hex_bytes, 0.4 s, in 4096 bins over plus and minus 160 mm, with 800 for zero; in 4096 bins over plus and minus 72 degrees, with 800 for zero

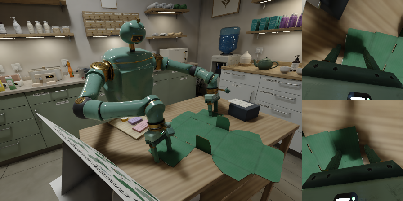R 27 429 458, 16 98 -10, -71 4 -70, 70. L 371 428 799, 9 98 -17, -71 -5 -70, 70. Camera 444, -2 38 92, 100 5 0

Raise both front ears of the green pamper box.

8217817E08007FC7EF5C27E988C7D67FF8037FC5DE
